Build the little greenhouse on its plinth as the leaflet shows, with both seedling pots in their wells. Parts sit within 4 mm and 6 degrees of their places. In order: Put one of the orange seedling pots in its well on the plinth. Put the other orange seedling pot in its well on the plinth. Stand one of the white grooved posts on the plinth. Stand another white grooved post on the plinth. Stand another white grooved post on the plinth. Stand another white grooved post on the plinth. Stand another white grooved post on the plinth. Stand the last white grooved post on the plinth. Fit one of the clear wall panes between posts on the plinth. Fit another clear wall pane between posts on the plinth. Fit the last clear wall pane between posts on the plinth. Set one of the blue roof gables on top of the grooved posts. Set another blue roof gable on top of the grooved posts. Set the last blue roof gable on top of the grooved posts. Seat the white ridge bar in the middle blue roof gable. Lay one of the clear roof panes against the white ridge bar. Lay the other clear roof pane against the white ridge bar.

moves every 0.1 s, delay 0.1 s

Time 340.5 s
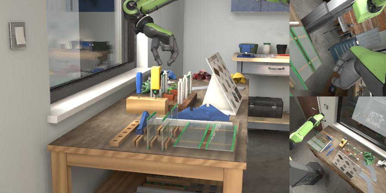C511 R520541592504587451600494497016t515532624i523562625m507562625r490540566e558473623

B522500494
B516500495
B509500496
hold
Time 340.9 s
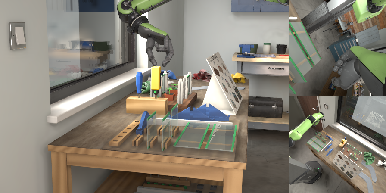C511 R516541587503587451600494495016t515532624i523562625m507562625r490540566e555473618

hold
hold
hold
hold
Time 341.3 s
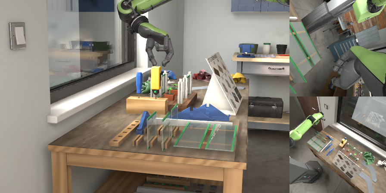C511 R517541588503587450600494495016t515532624i523562625m507562625r490540566e555473618

hold
hold
R500501502500501500500
R494506509500508501500
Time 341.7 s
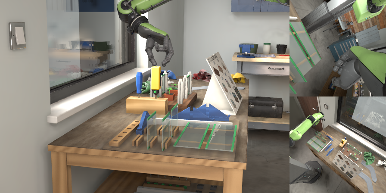C511 R516541588503587451600494495016t515532624i523562625m507562625r490540566e555473619

R488512516500514503500
R488513517500514503500
R491510514500511502500
R496505507500506501500
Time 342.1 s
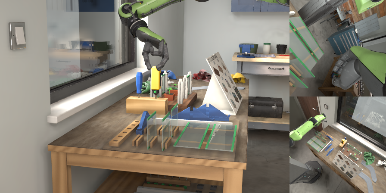C511 R511546595491587451597497476016t515532624i523562625m507562625r490540566e556476626

R499501501
hold
hold
hold
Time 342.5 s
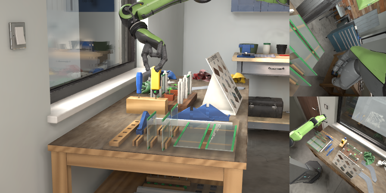C511 R511546595490587451597497475016t515532624i523562625m507562625r490540566e556477626

hold
R501502500
R501506499e500507501
R500513500e500514501
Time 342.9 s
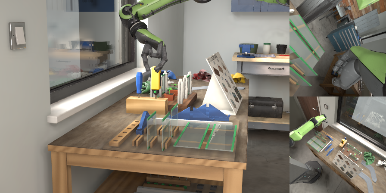C511 R511547595490587451597497475016t515532624i523562625m507562625r490540566e556478626

R499519500e500520501
R499525500e500522501
R500528499e500523501
R500526500e500523501
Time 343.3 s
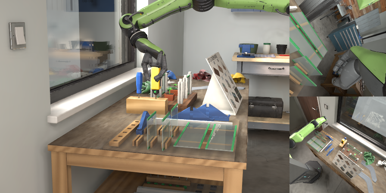C511 R511558595489587451597498475016t515532624i523562625m507562625r490540566e556487626

R500523500e500523501
R500522500e500522501
R499522500e500522501
R499523500e500522501
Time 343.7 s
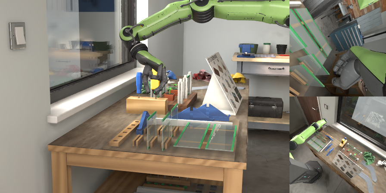C511 R511568595489587451597498475016t515532624i523562625m507562625r490540566e556497626

R500523500e500522501
R500523499e500522501
R500521500e500522500
R499516500e500521500
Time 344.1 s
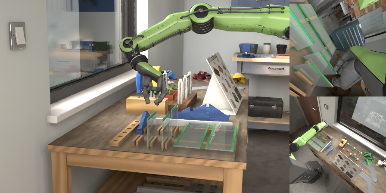C511 R511578595489587451597498475016t515532624i523562625m507562625r490540566e556507626

R499509500e500514500
R500503499
hold
hold
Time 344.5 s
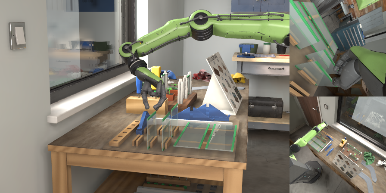C511 R511580595490587451597498475016t515532624i523562625m507562625r490540566e556511626

hold
hold
R500502500
R501508500e500508501
R501516500e500517501
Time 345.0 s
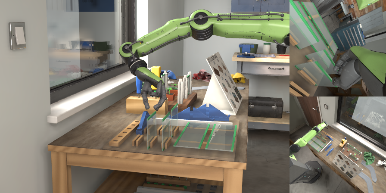C511 R511581595489587451597498475016t515532624i523562625m507562625r490540566e556512626

R500521500e500522501
R499520500e500521500
R499516500e500517500
hold
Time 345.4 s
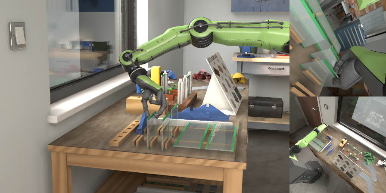C511 R511589595490587451597497475016t515532624i523562625m507562625r490540566e556520626

hold
R501500500
R501501500
hold
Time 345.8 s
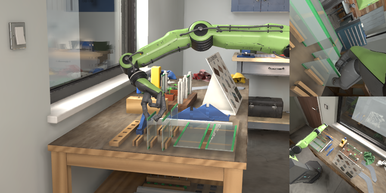C511 R511590595489587451597498475016t515532624i523562625m507562625r490540566e556521626

Rt500502500i500497500m500497500
Rt500504500i500496500m500495500
Ri500496500
Rt500503500i500495500m500495500
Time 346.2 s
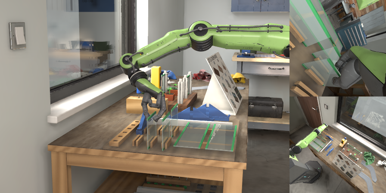C511 R511590595489587451597498475010t515534624i523559625m507559625r490540566e556521626

Rt500503500i500495500m500495500
Rt500503500i500495500m500495500
Rt500503500i500495500m500495500
Rt500501500i500499500m499499500
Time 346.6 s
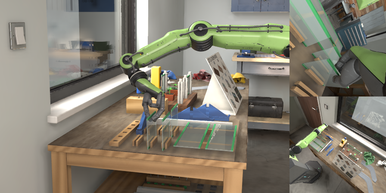C511 R511590595489587451597498475002t515537624i524554626m507554626r490540566e556521626

Rt501505498i499498499m499498498r500500499
Rt501510496i499497498m499496497r500500497
hold
Ri499496498m500495498r500500497
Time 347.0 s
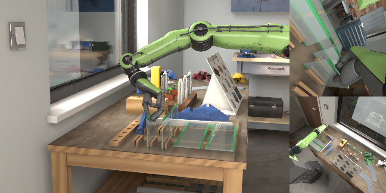C511 R511590595489587451597498475001t515537624i523553625m506553625r490540565e556521626

Rt501508498r500500497
hold
Rr500501497
Rt501509497r500499500
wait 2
Rr500499501
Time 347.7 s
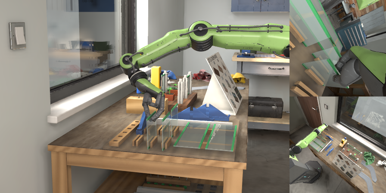C511 R511590595489587451597498475000t515538624i523553625m507553625r490538562e556521626

hold
Rr500499501
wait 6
R500500499
hold
hold
hold
R500499500
R500495500e500496501
R500489500e500490501
R501484499e500484501
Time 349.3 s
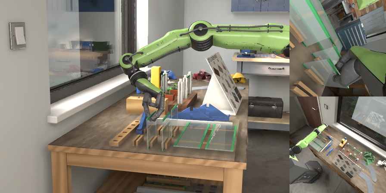C511 R511589595490587451597497475000t515538624i523553625m507553625r490538562e556519626

R501479500e500480501
R501474500e500478500
R501472500e500477500
R501474500e500477500
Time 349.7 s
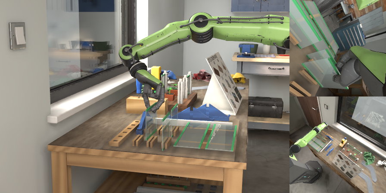C511 R511581595490587451597497475000t515538624i523553625m507553625r490538562e556512626

R501476500e500478500
R501477500e500478501
R501477500e500478501
R501476500e500478501
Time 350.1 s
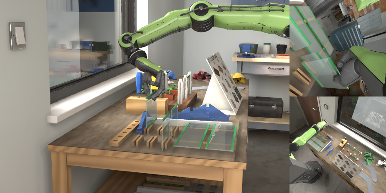C511 R511569595490587451597497475000t515538624i523553625m507553625r490538562e556499626

R501477500e500478501
R501477500e500478501
R501477500e500478501
R501476500e500478501
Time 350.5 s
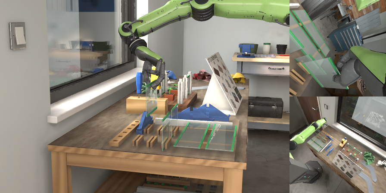C511 R511559595490587451597497475000t515538624i523553625m507553625r490538562e556489626

R501476500e500478501
R501476500e500478501
R501477500e500478501
R501477500e500478501
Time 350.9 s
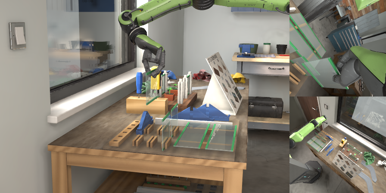C511 R511549595490587451597497475000t515538624i523553625m507553625r490538562e556479626

R501480500e500479501
R501485500e500481502
R501491500e500488501
hold
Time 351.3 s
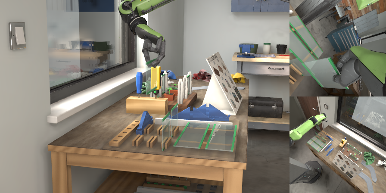C511 R511541595489587451597498475000t515538624i523553625m507553625r490538562e556471626

hold
hold
R500498499
hold
